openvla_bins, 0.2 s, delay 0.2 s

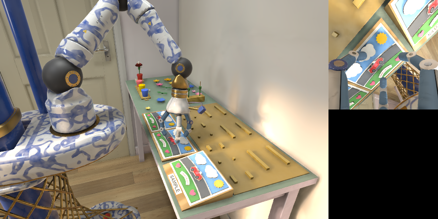R 44 98 760, -7 97 22, -84 6 -54, 77, tips 0 -48 146, 39 23 145, -39 23 145. Base. Camera 470, -3 -90 -44

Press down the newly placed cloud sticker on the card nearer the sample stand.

127 92 122 138 129 124 230 128 118 128 136 132 128 120 132 128 128 128 128
